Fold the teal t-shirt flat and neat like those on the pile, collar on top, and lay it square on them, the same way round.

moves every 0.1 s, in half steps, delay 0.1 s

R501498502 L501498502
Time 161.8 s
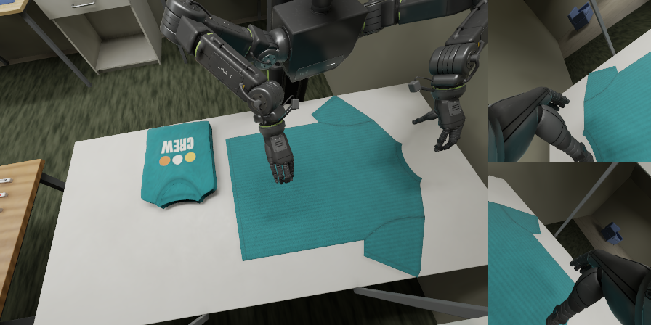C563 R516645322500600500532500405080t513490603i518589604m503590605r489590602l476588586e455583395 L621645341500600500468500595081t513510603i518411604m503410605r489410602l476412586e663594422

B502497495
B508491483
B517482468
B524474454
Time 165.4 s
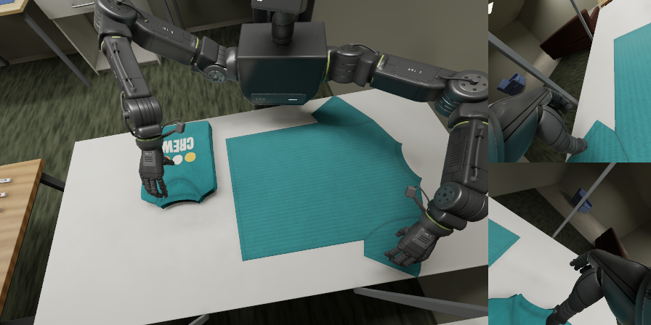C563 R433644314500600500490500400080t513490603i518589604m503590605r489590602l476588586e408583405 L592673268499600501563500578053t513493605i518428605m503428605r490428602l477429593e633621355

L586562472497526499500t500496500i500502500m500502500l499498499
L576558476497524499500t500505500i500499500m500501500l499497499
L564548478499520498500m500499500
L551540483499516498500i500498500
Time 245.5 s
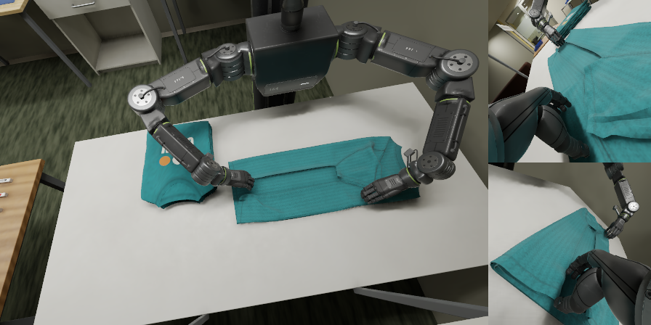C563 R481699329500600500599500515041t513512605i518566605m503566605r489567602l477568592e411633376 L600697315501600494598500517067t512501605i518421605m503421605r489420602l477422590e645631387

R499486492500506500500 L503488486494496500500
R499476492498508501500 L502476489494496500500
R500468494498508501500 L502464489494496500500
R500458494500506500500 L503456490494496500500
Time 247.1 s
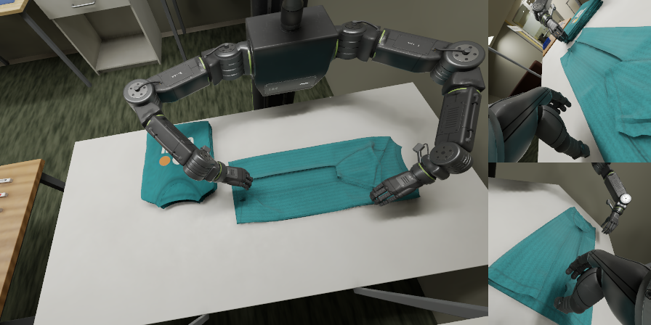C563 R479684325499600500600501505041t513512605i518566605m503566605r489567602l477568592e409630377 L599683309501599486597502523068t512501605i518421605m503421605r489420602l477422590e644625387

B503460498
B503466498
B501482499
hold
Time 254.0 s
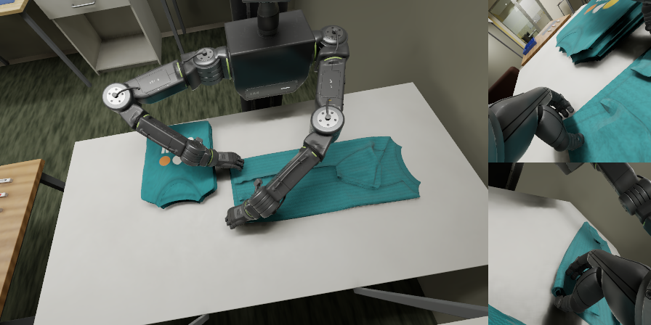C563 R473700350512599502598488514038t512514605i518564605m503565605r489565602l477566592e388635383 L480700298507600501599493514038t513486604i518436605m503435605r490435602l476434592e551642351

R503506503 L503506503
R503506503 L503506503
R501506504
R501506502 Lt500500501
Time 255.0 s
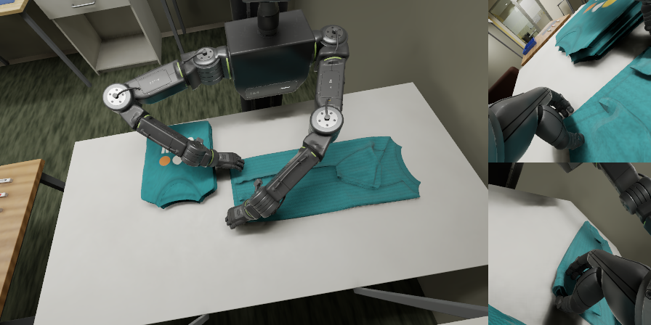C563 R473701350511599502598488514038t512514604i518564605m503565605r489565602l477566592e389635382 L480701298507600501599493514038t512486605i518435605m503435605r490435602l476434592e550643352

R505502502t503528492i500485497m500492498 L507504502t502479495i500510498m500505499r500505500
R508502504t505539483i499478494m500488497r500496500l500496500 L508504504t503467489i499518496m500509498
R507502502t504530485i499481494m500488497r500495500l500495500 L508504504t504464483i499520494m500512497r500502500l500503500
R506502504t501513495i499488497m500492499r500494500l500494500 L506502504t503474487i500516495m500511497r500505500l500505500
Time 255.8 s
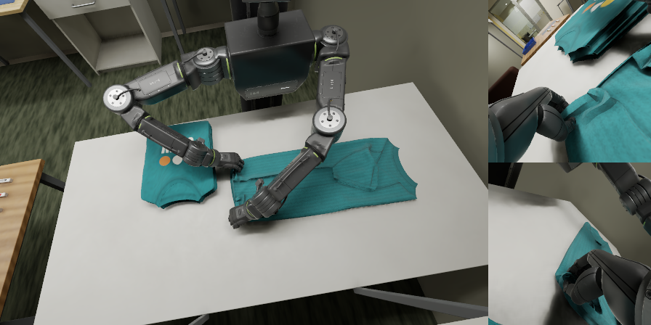C563 R474701350512599502598488514001t514539600i517552605m503552604r489552603l476553592e389635381 L482702298507600501599493514001t514460599i518447604m503446604r490447602l477445592e552643351

R507504502t499496502i500496499m500499500 Lt500498500i500508498r500504500
R507504502t499494502i501499500m500501500r500501499l500501500 L509506501t500500501m500504499
R507504502t500495502i501502501m499502501r500500499l501500500 L510506503t501492497i499511497m500506498l500501500
R507504502t500502500i500499500m500500501r500499500l501499500 Lt501488495i499513496m500507498l500501500
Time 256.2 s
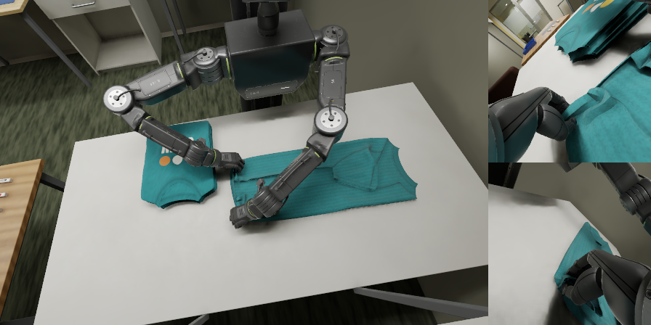C563 R475701350512599502598488514004t513534602i517550604m504551604r489549602l476551592e389635380 L482702298506600501599494514001t514461600i518447605m504447605r490451602l477449592e553643351

R507502502t502514494i500493497m500497499 L510504503t503479487i499519492m500510496
R507504502t504526486i499486494m500493497 Lt503477485i499521491m500511495r500501500l500501500
R507504502t505530481i499482492m500491496r500499500 L509506501t503477484i499522491l500501500
R505502502 L510506503t503477485r500502500l500501500
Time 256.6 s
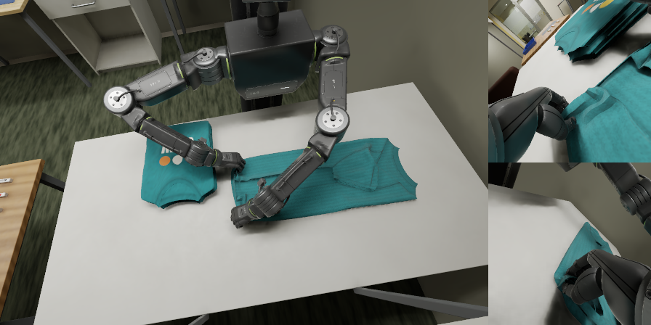C563 R476702350512599502598488514000t513537601i517549604m503550604r489548602l477550592e390635380 L483702299506600501599494514000t515459600i520447605m503448605r490452602l477450592e554643351

R505502502t505529481m501491497r500499500l500499500 L510504503t502476484m501512495l500501500
R507504502i498481491r500498500l500498500 L511504502i498523490l500501500
Rt505530480i498480491m501490496 L509506501r500501500l500501500
R505502502m500490496r500498500l500498500 Lm500512495r500501500l500501500
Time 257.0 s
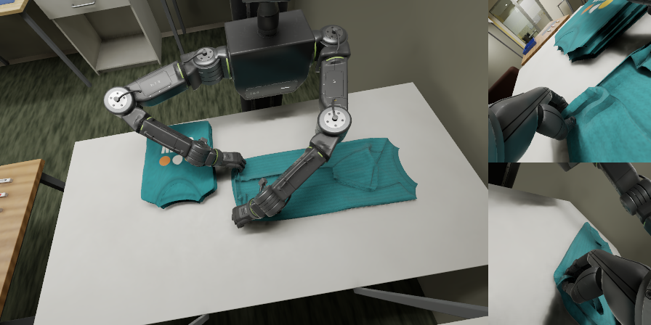C563 R477701350512599502598488514000t514537602i519550604m504549604r489547602l477548592e390635379 L484702299506600501599494514000t514459600i517447605m504448605r490453602l477452592e556642351

hold
R503504501i500479490 L504504500
Rt506530480
hold
R501504502r500499500 L504506500i502524490
Ri499478490
hold
Rl500499500 Lm501512495r500501500l500501500
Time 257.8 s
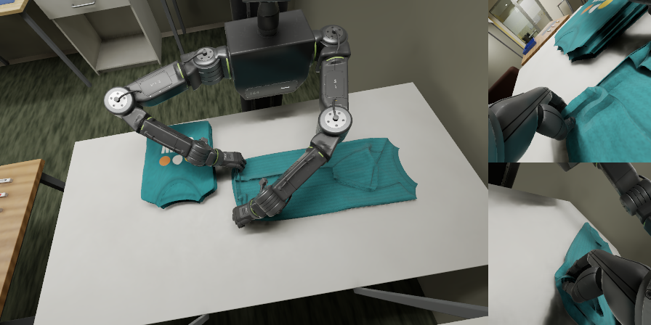C563 R477701350512599502598488514000t513538602i518550605m504549604r489545603l477547592e390635379 L484701299506600501599494514000t514459600i515447605m503449605r490454602l477452592e556642351

Rt505531480m500490496 Lt504476484
hold
R503500503t505531479 L504500500
R507490502500500504500m501489495r500499500l500499500 L509490501499500503500
R511480502498500507500t505532478i498478489 L513480501498500505500e525502497
R516472503498500507500r500499500 L518470504498498507500t504475483e535502497
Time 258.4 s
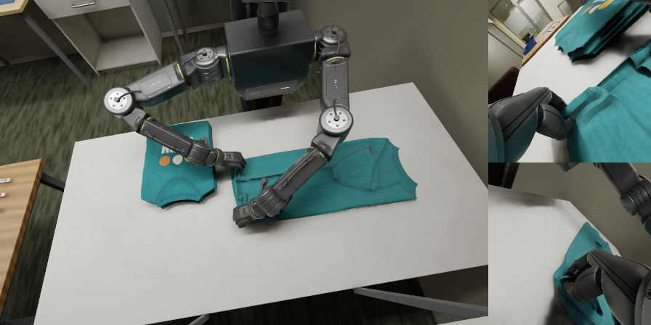C563 R478701350511599502598489514000t514538602i519550605m503548605r489544602l477545592e390635379 L485701299506600501599494514000t514459600i515447605m504449605r490454603l477453592e557642351

R519468506498500507500i498477489 L521466505498498507500i501524489m500512494
R519464506 L521464505498498507500
R522464507500500504500 L523464504498500507500
R524464506 L524464506498500507500r500501500
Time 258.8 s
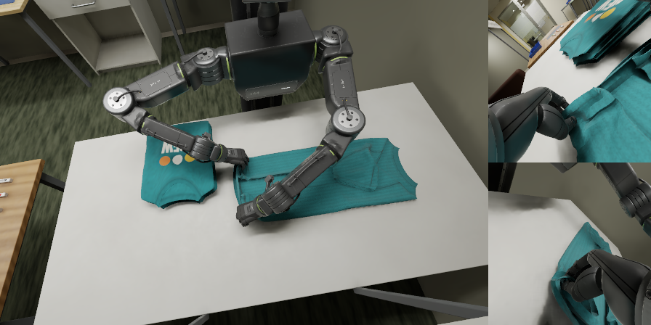C563 R481695351507600501599492514000t513538602i517550605m503548604r489544602l477545592e391634377 L488695299501600500599499515000t516459600i519447605m502450605r490455602l477453592e564642350

R528462507499500503500r500499500 L528462507500500506500t502474483i497524489l500501500
R532460505499500503500 L533460507500500506500m502511495
R534460506 L536458506499500509500
R537460508501500502500 L539458507499500509500i498525489
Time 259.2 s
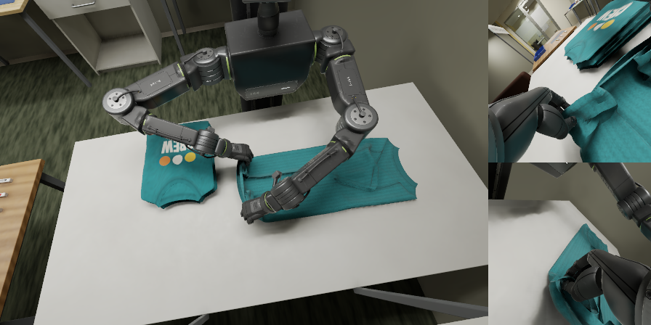C563 R485688351506600501599494514000t513538602i517550605m503548604r489543602l477545592e393632373 L493688300497600499599503515000t515459600i518447606m503450605r490455602l477454592e571639350

R541458508 L541456508499500509500
R544456509501500502500 L544456509500500506500e548482510
R544456509499500503500 L546456508500502506500t502474482m500512494r500501500e547480510
R544456509 L546454508500502506500
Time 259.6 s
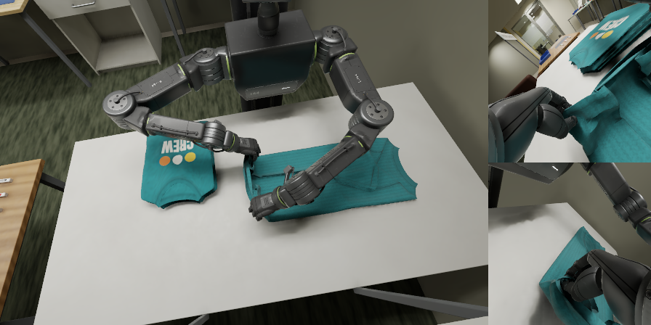C563 R492681352504600501599496514000t513538602i517550605m503548604r489543602l477545592e397629367 L500681300492600498599508515000t517459600i520447606m504450605r490455602l477454592e581637351

R544456509e535468463 L546454508498500507500
R546454508e535466463 L546454508499500509500
R546454508501500502500 L546454508499500509500
R544454509 L546454508501500508500
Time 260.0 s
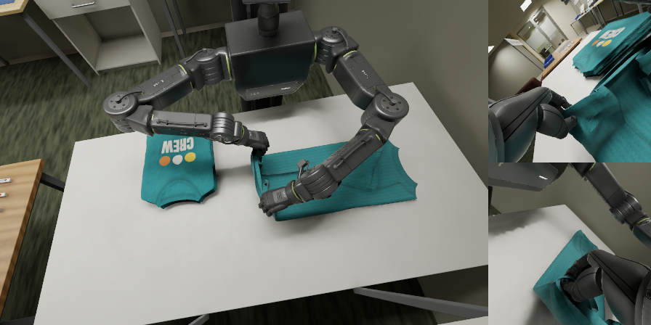C563 R500673353503600501599497514000t513538602i517550605m503547604r489543602l477545592e403624361 L508673301488599498598512515000t517459600i520447606m504450605r490456602l477454592e589634354

R544454509499500503500 L546454508500500506500
R544454509 L546454508498500507500
R546454508 L546452508498500507500
R548452510501500502500 L548452508499500509500
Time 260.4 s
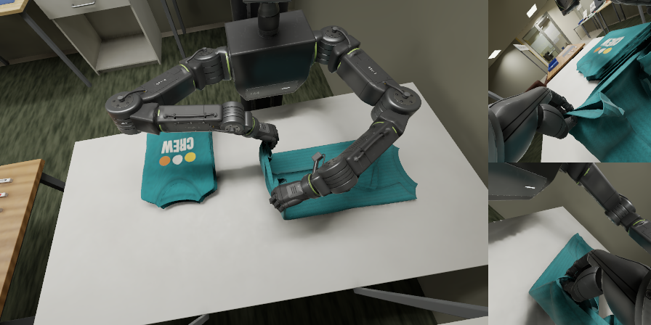C563 R508665355502600500599498514000t513538602i517550605m503547604r489543602l477545592e410618354 L515665302483599497597517515000t517459600i520447606m504450605r490456602l477454592e597632357

R548452510 L548452510501502508500
R548452510499500503500 L548450510501500508500
R548452510 L548450510498500507500
R550450509e553458482 L548450510498500507500e531486520
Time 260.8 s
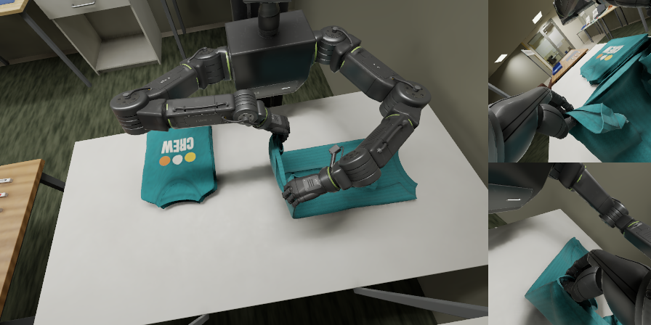C563 R516656356500600501599500514000t513538602i517550605m503547604r489543602l477545592e418612350 L524656304478598497596522514000t517459600i520447606m504450605r490456602l477454592e603631360

R541458508 L540460509e523486515
R524474506500500500500 L524474506500500504500
R508490504 L510490503
hold
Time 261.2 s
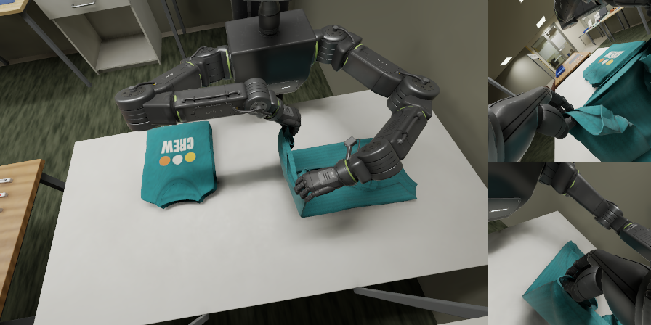C563 R523650357500600500599500514000t513538602i517550605m503547604r489543602l477545592e426605347 L530650304475597496596525514000t517459600i520447606m504450605r490456602l477454592e608629364

hold
Li497526488
hold
L499498503
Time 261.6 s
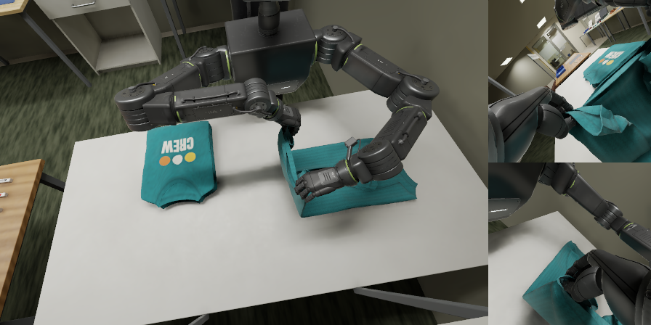C563 R523650357500600500599500514000t513538602i517550605m503547604r489543602l477545592e426605347 L530650304475597496596526514000t516459600i518447606m504450605r490456602l477454592e609629364

L497498503
hold
hold
hold
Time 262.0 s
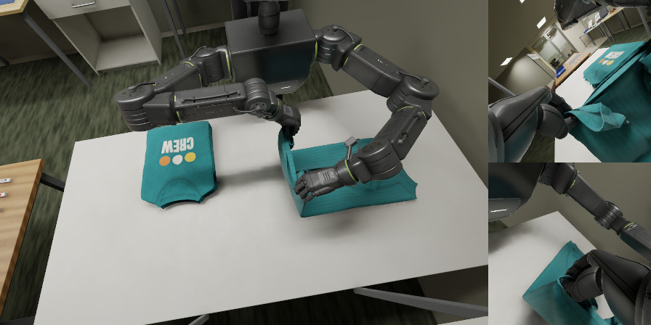C563 R523650357500600500599500514000t513538602i517550605m503547604r489543602l477545592e426605347 L530650304475597496596526514000t515459600i517447606m503450605r490456602l477454592e608629364

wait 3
B500504500
B501514500
B501529500
B501542500
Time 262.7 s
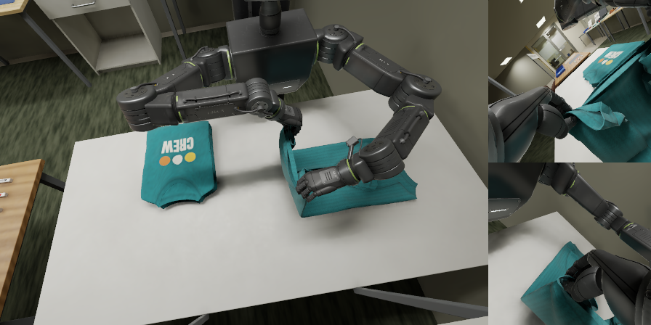C563 R525650357500600500599499514000t513538602i517550605m503547604r489543602l477545592e428605347 L532650305475597496596525514000t515459600i517447606m504450605r490456602l477454592e611629364

R515498505499500503500 B502552500
R508498504 B502556500
B502554499
B502548499
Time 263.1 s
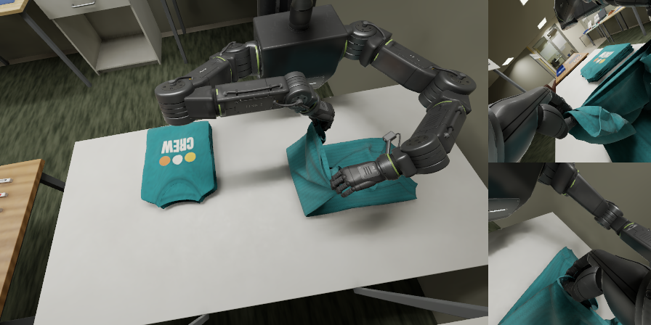C563 R550650360499600500599501514000t513538602i517550605m503547604r489543602l477545592e450605349 L557650307474597496596526514000t515459600i517447606m503450605r490456602l477454592e632629366

B502538500
B501524500
B500510500
hold
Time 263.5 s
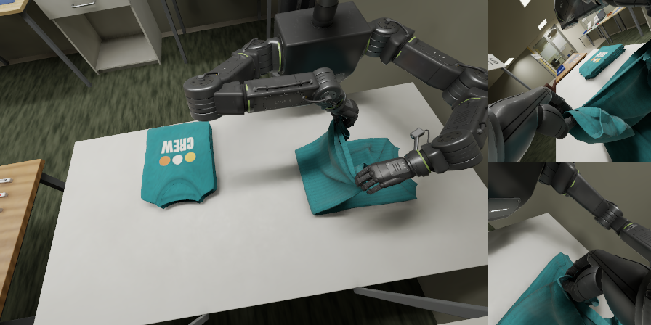C563 R564650361499600500599501514000t513538602i517550605m503547604r489543602l477545592e466605351 L571650309474597496596526514000t515459600i517447606m503450605r490456602l477454592e648629368

hold
R499500503
hold
hold
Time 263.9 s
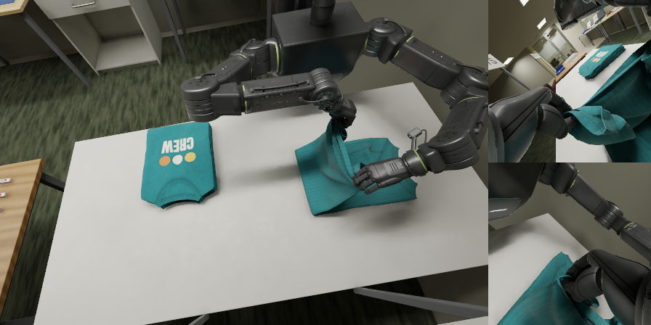C563 R563650361500600500599500514000t513538602i517550605m503547604r489543602l477545592e466605351 L570650309475597496596525514000t515459600i517447606m503450605r490456602l477454592e649629368

hold
hold
hold
hold
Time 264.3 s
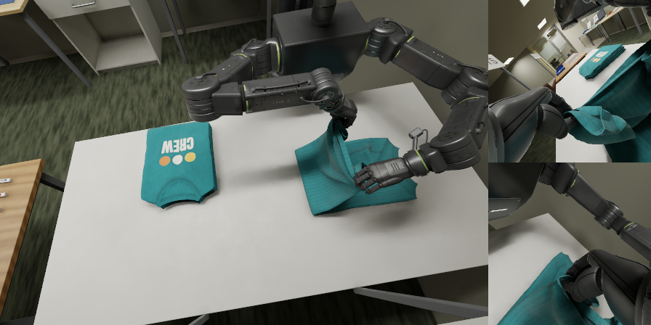C563 R563650361499600500599501514000t513538602i517550605m503547604r489543602l477545592e466605351 L570650309475597496596526514000t515459600i517447606m503450605r490456602l477454592e649629368

hold
R517512504500500504500 L517512504500500504500
R532526505499500509500 L534526506499500509500
R545536507498500511500 L548538508498500511500
R550538507496500512500 L551540506498500511500
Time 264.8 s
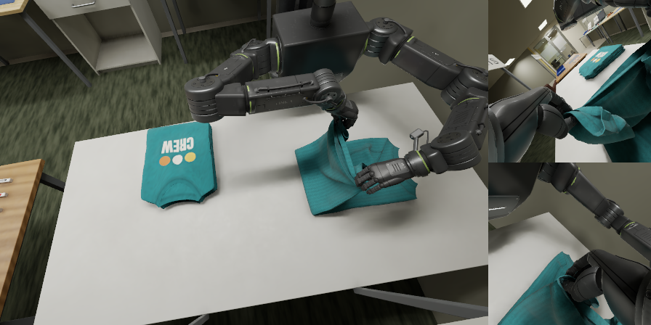C563 R565652361497600500599503514000t513538602i517550605m503547604r489543602l477545592e470605350 L572652309473596496595528514000t515459600i517447606m503450605r490456602l477454592e651631369

R548538508496500512500 L548540508498500511500
R545538507496500512500 L546538508498500511500
R543538507498500511500 L544538509498500511500
R543536505498500511500e569494489 L543538507500500513500
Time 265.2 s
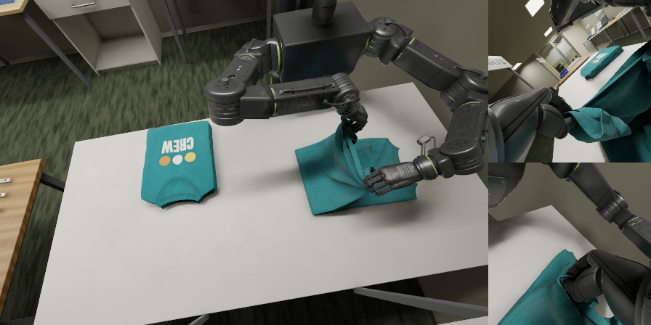C563 R573659362489599499598511514000t513538602i517550605m503547604r489543602l477545592e483603346 L581659310466594494593535514000t515459600i517447606m503450605r490456602l477454592e657638375

R543536505498500511500 L543538507500500511500
R541536506496500512500 L541538508498500511500
R541536506496500512500 L541536508498500511500e515526524
R539534507498500511500 L541536506498500511500e513524523
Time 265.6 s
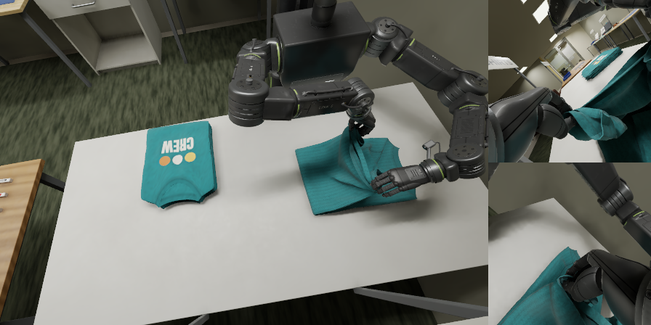C563 R581666363481598498597519514000t513538602i517550605m503547604r489543602l477545592e496603344 L589666311459591494590542513000t516459600i517447606m503450605r490456602l477454592e661645380

R539534507498500511500 L539536507500500511500e510524520
R537534508497500510500 L538536505500500511500e507524519
R536534506497500510500 L536534506499500509500
R536534506497500510500 L536534506499500509500
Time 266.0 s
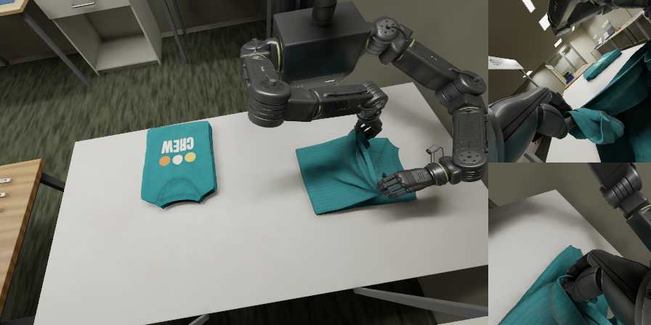C563 R588672363474596497595526514000t513538602i517550605m503547604r489543602l477545592e508604344 L596672312452588493587548513000t516459600i517447606m504450605r490456602l477454592e663649384

R536534506497500510500 L534534506499500509500
R534534506497500510500e555530503 L534534506499500509500
R534534506497500510500e551546500 L534532506496500508500
R534532506498500511500e549558499 L534534506498500507500
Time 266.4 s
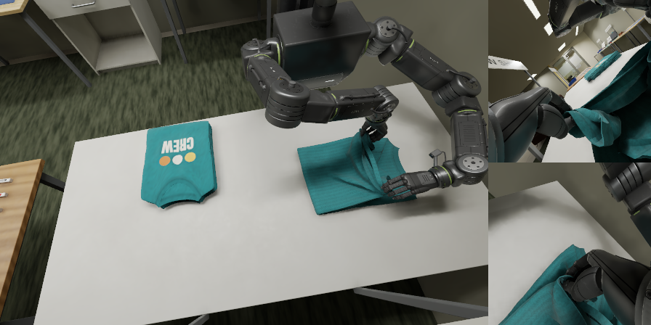C563 R595678364467594495593533514000t513538602i517550605m503547604r489543602l477545592e518607344 L602678312447584492583554513000t516459600i517447606m504450605r490456602l477454592e664653387

R534532504498500511500e548558501 L532532505499500509500
R532532505497500510500e544556505 L532532505499500509500
R532532505497500510500e543558507 L532532505499500509500
R530530506497500510500e545556511 L529530504498500507500
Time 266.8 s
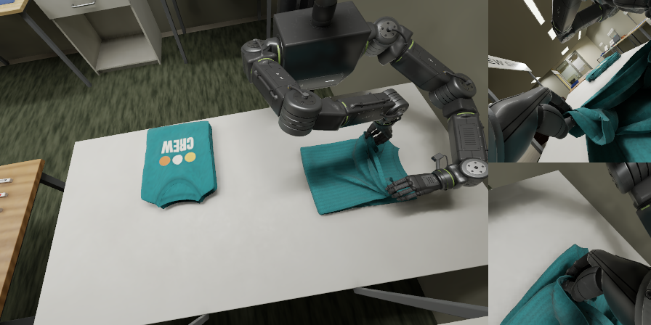C563 R601684365461592495591540514000t513538602i517550605m503547604r489543602l477545592e527617345 L609684313442581492580558512000t516458600i517447606m504450605r490456602l477454592e664656389

R519520506e526540507 L518520504498500505500
R508510504
hold
hold
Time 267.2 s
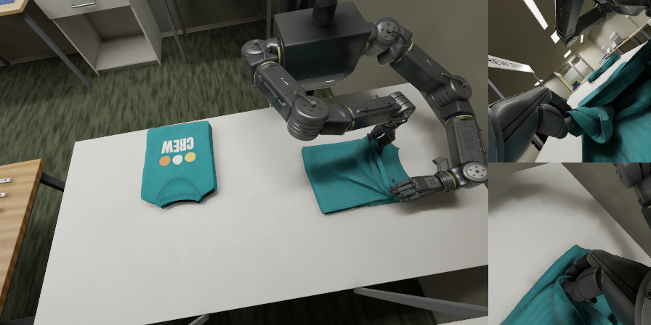C563 R605689365457590494589544513000t513538602i517550605m503547604r489543602l477545592e532625346 L613689313439579491578562511000t516458600i517447606m504450605r490456602l477454592e664659390

hold
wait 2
R496500501
hold
hold
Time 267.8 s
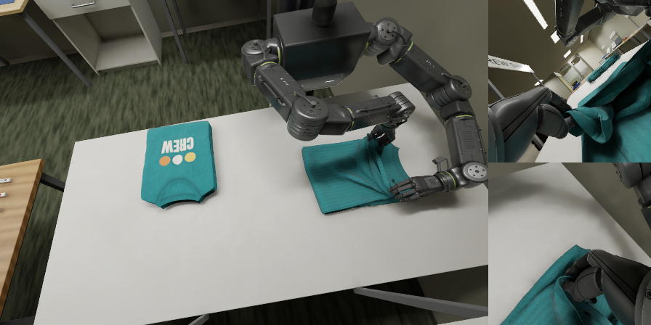C563 R605689365457590493589544513000t513538602i517550605m503547604r489543602l477545592e532625346 L613689313439579491578561511000t516458600i517447606m503450605r490456602l477454592e664659390

hold
R501500504 L503500503
R507502506e510518503 L510502503
R514504508501500502500e517526506 L516504503
R519504510e518526508 L518506502
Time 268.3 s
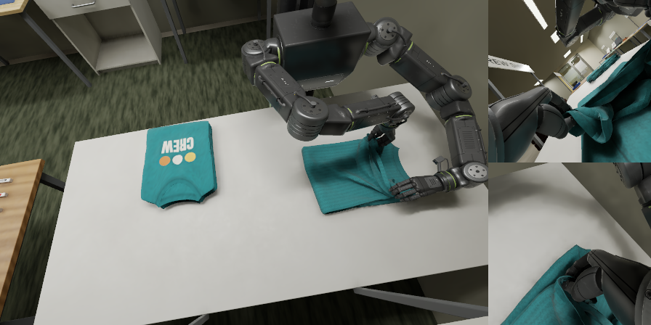C563 R605689365457590493589544513000t513538602i517550605m503547604r489543602l477545592e533626346 L613689314439579491578561511000t516458600i517447606m503450605r490456602l477454592e664659390

R521506511499502503500e528520513 L522506502
R522508513e526514514 L525506504
R524508512499500503500 L527506503
R522508513 L525508504500502500500
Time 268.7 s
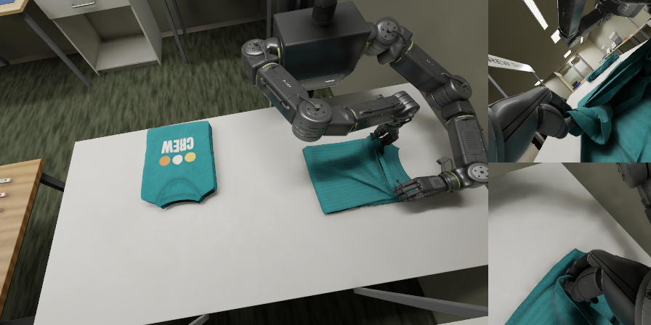C563 R609690367455589494588545512000t513538602i517550605m503547604r489543602l477545592e537629348 L618690314439579491578561511000t516458600i517447606m504450605r490456602l477454592e664659390

R521506511499500503500 L524506502
R521506511 L522506502
R519506510 L518504502
R514506510500500500500 L514502503
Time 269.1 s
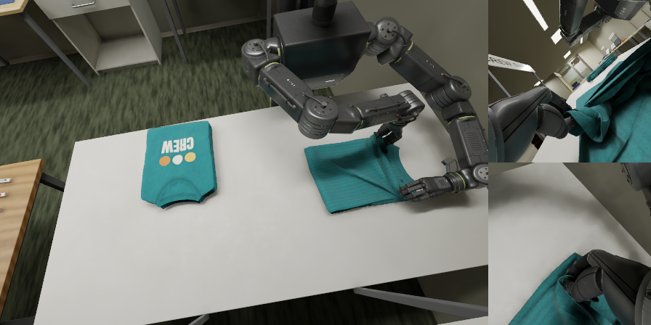C563 R614692369454588493587547513000t513538602i517550605m503547604r489543602l477545592e542631351 L622692314439579491578562511000t516458600i517447606m504450605r490456602l477454592e663659390

hold
L503500501
hold
hold
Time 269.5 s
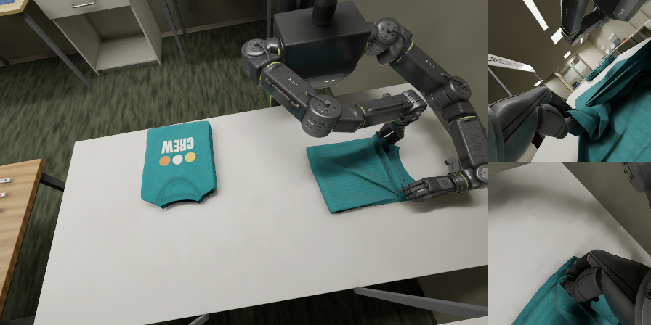C563 R616693370453588494587547513000t513538602i517550605m503547604r489543602l477545592e544631352 L624692314439579491578562511000t516458600i517447606m504450605r490456602l477454592e663659389

hold
hold
hold
L496498501
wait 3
R503500503500500496500 L496498501502498495500
R507502502502500493500e497516499 L496500501503498490500
R510502503501500491500e497524499 L497500503501500487500
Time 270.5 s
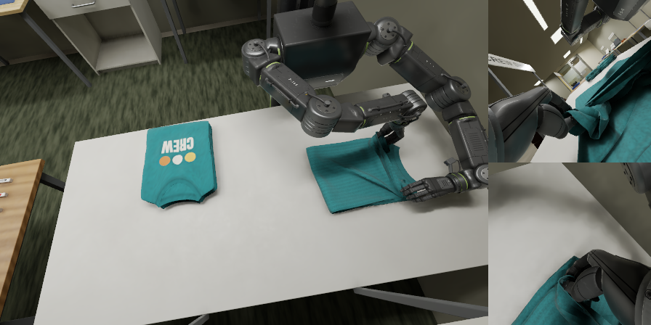C563 R616693370454589494588546513000t513538602i517550605m503547604r489543602l477545592e544631352 L624693314440579491578561511000t516458600i517447606m504450605r490456602l477454592e663659389

R510502503500500489500e495526498 L499502503501500487500
R505502502500500489500 L499502503503500484500
R503502503502500489500t505531479 L496500501503500484500t502477485i500525490m500511495
R501502502502500489500t503524487i499481493m501493497r500502500l500501500 L496500501503500484500t501483490i500520492m500509496
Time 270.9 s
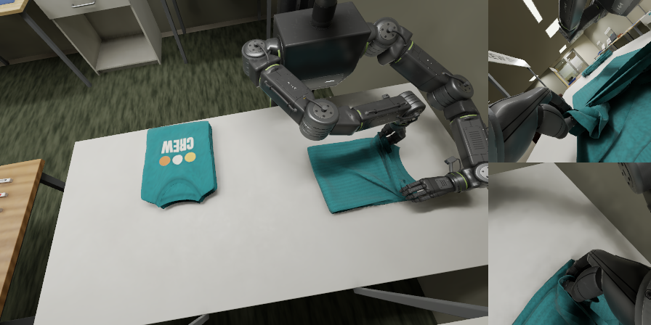C563 R618693370459591494590541513000t513538602i517550605m503547604r489543602l477545592e543635352 L624693314446584493583554512000t516458600i517447606m504450605r490456602l477454592e664657390

R501502502500500489500t501505497i500492497m501499499r500505500l500505500 L496500501503500484500t500487493i500518493m501508497
R498500501500500489500t500492502i501499500m501503501r500507500 L496500501503500484500t500492497i501515495m501505498r500498500l500499500
R496500501500500489500t500490502l500505499e482518492 L496498501501500485500t498504501i500507498m501501499r500495500l500495500
R496500501501500491500t499486502i501504500m500506501r500507500l500505500 L497498503501500487500t497514503i500500499m500497499r500491500l501493500
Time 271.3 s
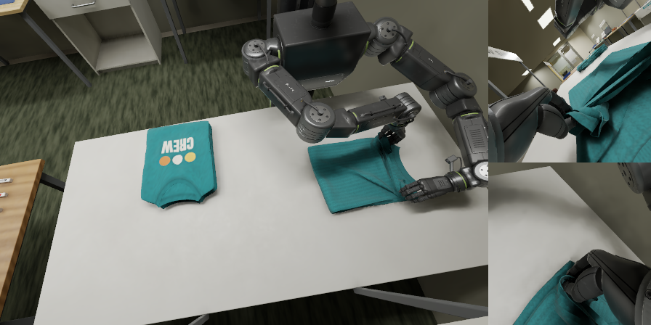C563 R619694370465594495593535513000t513536602i517550605m503548605r489547602l477548592e540636350 L624694314455589494588546513000t516460601i517447606m503451605r490456602l477454592e665655390

R496500501501500491500t500490502i501502500m500503501r500503500l500504500 L497498503501500487500t496513503i500501499m500498500r500494500l500494500
R496500501501500491500t500493501i500506500m500505500r500506500l500507500 L497500503503500484500t497517503i500494500m500493501r500492500l500492500
R496500501503500490500t500499500i500502500m500502500r500503500l500504500 L496498501503500484500t499507501i500497500m500497500r500496500l500496500
R496500501503500490500t500497500i500506500m500505500r500506500l500506500e483520494 L496498501503500484500t500506500i500494500m500494500r500493500l500493500
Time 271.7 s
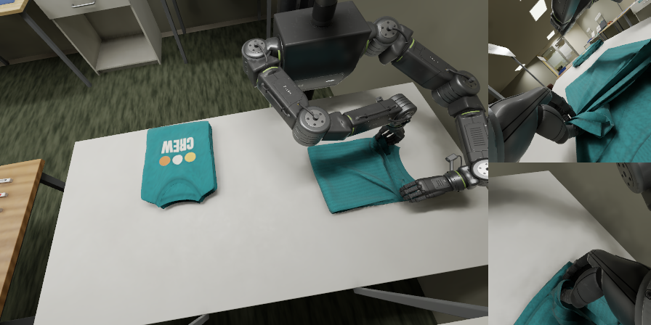C563 R619694370471596495595529514016t512524605i518552605m503553606r489553602l477554592e537639349 L624694314463593495592538513013t513473604i518448605m503448605r490448602l477447592e665653390

R496500501503500490500t500500499i500501500m500501500r500501500l500502500 L496498501501500485500t501500500i500498500m500498500r500498500l500498500e502484495
R498498501501500491500t500495500i500506500m500506500r500505500l500506500 L496498501501500485500t500505500i500494500m500494500r500494500l500494500
R498498501501500491500 L497498503503500486500t500504500
R500500500501500491500 L499498503502500489500
